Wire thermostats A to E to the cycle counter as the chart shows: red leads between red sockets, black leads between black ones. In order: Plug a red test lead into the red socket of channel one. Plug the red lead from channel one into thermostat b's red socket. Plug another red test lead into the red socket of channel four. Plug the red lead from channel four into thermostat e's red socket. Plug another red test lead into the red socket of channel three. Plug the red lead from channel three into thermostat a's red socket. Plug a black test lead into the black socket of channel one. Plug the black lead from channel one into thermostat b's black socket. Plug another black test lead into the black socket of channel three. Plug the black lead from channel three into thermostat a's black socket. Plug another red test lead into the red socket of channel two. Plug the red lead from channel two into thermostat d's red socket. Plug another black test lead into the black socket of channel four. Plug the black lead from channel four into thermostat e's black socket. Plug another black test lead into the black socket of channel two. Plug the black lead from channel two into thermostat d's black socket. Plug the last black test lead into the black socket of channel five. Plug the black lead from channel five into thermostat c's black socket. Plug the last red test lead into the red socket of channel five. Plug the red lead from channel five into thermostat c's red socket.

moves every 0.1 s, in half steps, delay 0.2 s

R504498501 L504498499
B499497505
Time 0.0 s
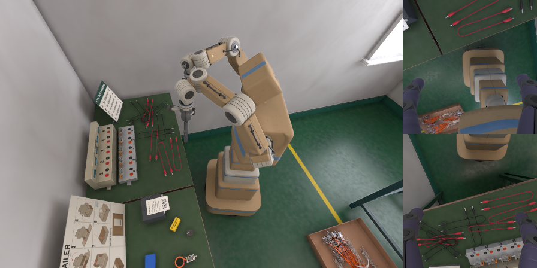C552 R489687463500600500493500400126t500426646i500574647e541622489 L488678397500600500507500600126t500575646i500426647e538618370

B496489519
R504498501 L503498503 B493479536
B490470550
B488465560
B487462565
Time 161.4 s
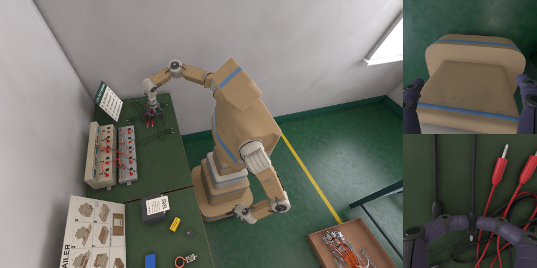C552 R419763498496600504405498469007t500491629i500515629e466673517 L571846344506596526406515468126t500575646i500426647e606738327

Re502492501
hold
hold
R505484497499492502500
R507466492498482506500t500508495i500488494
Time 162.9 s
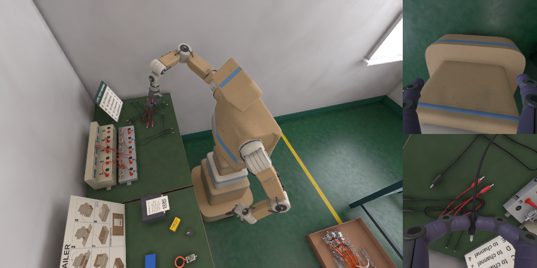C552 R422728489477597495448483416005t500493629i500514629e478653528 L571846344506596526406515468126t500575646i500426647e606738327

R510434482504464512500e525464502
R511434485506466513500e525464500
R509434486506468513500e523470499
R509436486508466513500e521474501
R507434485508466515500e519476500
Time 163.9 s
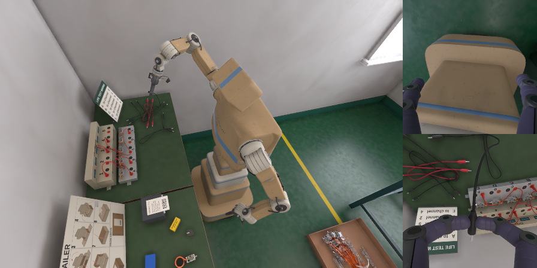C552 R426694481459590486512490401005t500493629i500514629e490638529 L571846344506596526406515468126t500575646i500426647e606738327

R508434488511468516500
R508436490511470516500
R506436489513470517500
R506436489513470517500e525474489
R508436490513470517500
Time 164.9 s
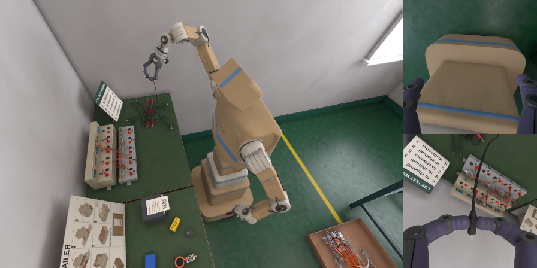C552 R428660475443579478563525427005t500493629i500514629e502626525 L571846344506596526406515468126t500575646i500426647e606738327

R507448492516472520500
R506450489518474521500
R508454490518474521500
R507460492519474519500e503496497
R506466494517478518500e498500499
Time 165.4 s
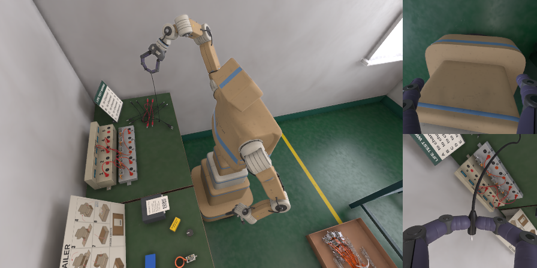C552 R429646472436572474573547450005t500493629i500514629e506623523 L571846344506596526406515468126t500575646i500426647e606738327

R506474494514482515500e497502501
R506482496511486512500
R506488496508490509500
hold
R504496501501498503500
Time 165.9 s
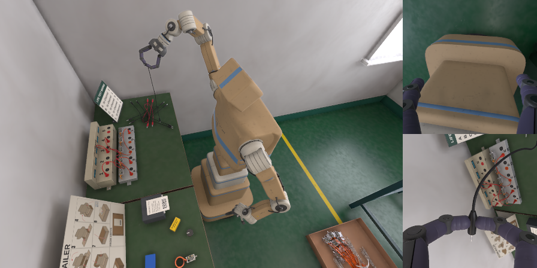C552 R430638470431566471572564473005t500493629i500514629e507622523 L571846344506596526406515468126t500575646i500426647e606738327

hold
hold
hold
hold
hold
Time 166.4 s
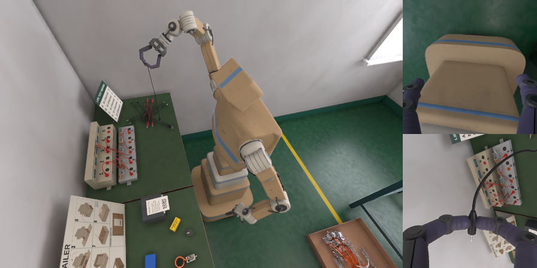C552 R430638470430565471571566476005t500493629i500514629e507622524 L571846344506596526406515468126t500575646i500426647e606738327

R504498501
hold
hold
hold
hold
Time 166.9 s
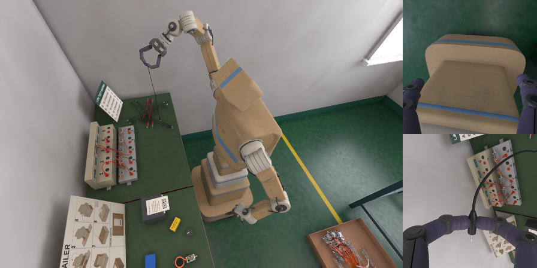C552 R430638470430565471571566476005t500493629i500514629e507623524 L571846344506596526406515468126t500575646i500426647e606738327

hold
hold
B502505500
B505517500
B509531500
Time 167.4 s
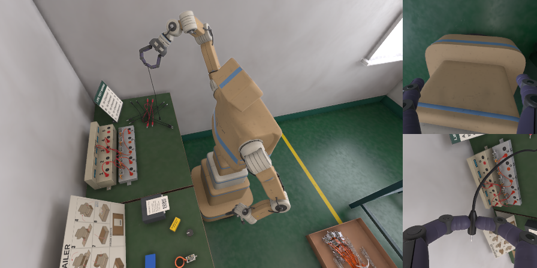C552 R430638470430565471571566476005t500493629i500514629e507623524 L571846344506596526406515468126t500575646i500426647e606738327

B512543500
B515551501
B516555501
B516553501
B514547500
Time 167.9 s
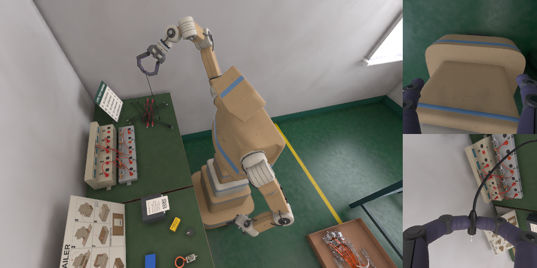C552 R430638450430565471571566476005t500493629i500514629e507622504 L571846325506596526406515468126t500575646i500426647e606738308

B510536500
B507523500
hold
hold
hold
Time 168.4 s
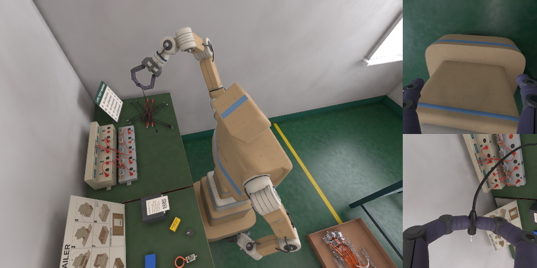C552 R430638426430565471571566476005t500493629i500514629e506623482 L570846302506596526406515468126t500575646i500426647e605738286

hold
hold
hold
hold
hold
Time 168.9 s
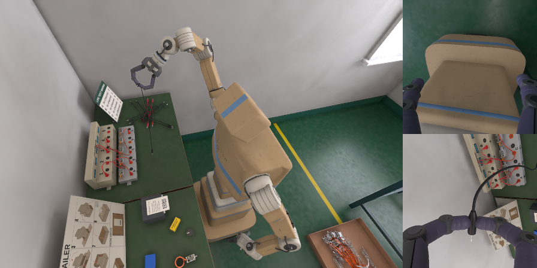C552 R429638427430565471571566476005t500493629i500514629e506623482 L570846302506596526406515468126t500575646i500426647e605738285

hold
hold
R505494497504494506500
R506490494511488510500
R509492492516484516500e497506509
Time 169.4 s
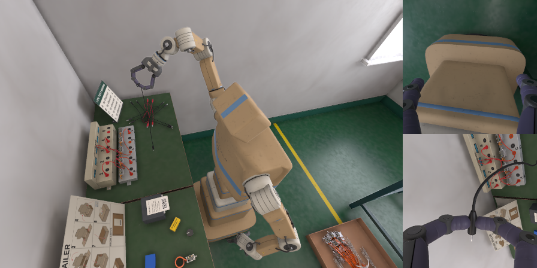C552 R429638428430565471571566476005t500493629i500514629e506623482 L570846302506596526406515468126t500575646i500426647e605738285

R509496490519480519500e495512515
R510504489522478522500
R510510489522478522500
R510520489522478522500
R513530487522478522500
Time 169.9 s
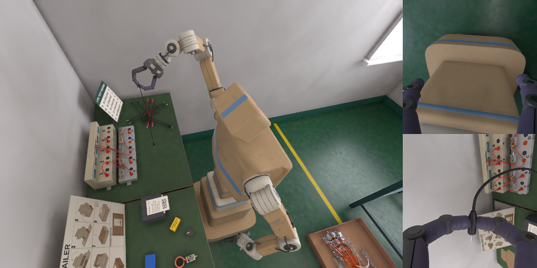C552 R431637425425559469562578498005t500493629i500514629e506625485 L570846302506596526406515468126t500575646i500426647e605738285

R511538487522480522500
R510546489524480523500
R510556489524482523500e480532523
R508560490524482523500t500512492i500478485e477534520
R505562491525482521500
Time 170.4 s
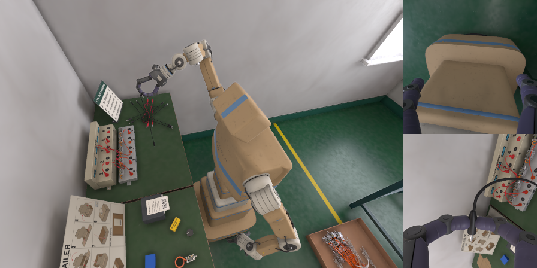C552 R433646421420549466542587526005t500493629i500514629e504631492 L570846302506596526406515468126t500575646i500426647e605738285

R503562491523484520500
R501552492520488517500
R498540493516492514500
R497534495513492513500
R496532494513492511500
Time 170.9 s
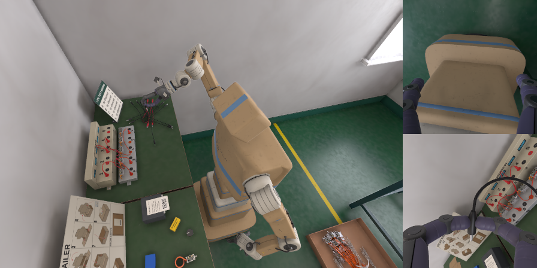C552 R433663418416541464520584550005t500493629i500514629e499638496 L570846302506596526406515468126t500575646i500426647e605738285

R492532493513494511500
R490532491513494513500e492498493
R491532489511492512500e516476489
R492530487511492510500e544440476
R488526492511494510500e533444469
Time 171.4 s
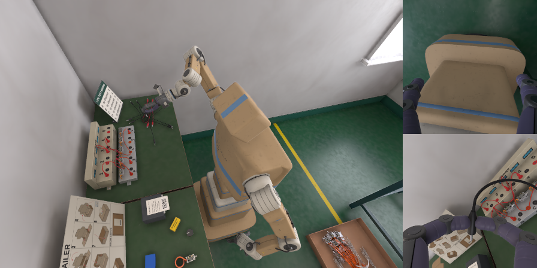C552 R430673416414536463507579561005t500493629i500514629e495640494 L570846302506596526406515468126t500575646i500426647e605738285

R482526492511496510500e494482475
R477532486513496511500e454518487
R475534486513494513500e444536490
R464538475516492516500e431554492
R447546462521490520500e413584490
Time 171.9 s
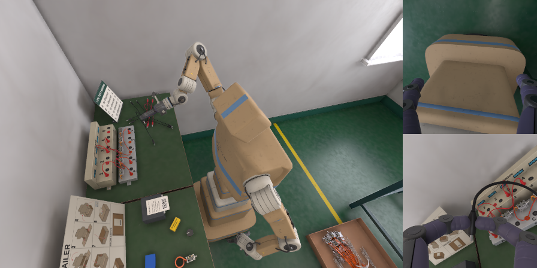C552 R426681413413532462496571570005t500493629i500514629e496633488 L570846302506596526406515468126t500575646i500426647e605738285

R433552453522490522500e415600489
R428552451522492522500e430596483
R427546453522492522500e444578473
R428540451520492521500e451570465
R427540448521494520500e454560453
